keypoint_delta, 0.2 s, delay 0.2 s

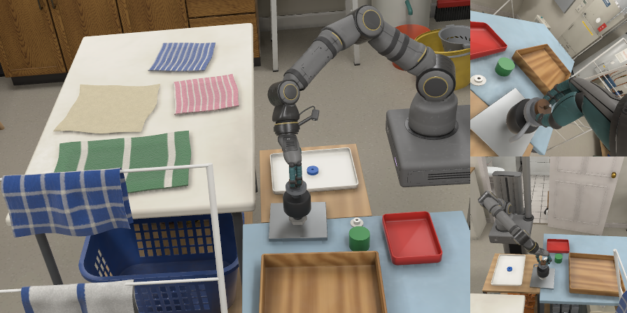R 49 1069 1338, 0 100 0, 1 0 -100, 27, tips 12 21 104, 18 59 105, 3 60 105. Base. Camera 1221, -6 59 80, 100 10 0

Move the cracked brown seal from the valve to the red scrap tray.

R500489500501501484500501516t502520494i499486496m501493498 B500500500
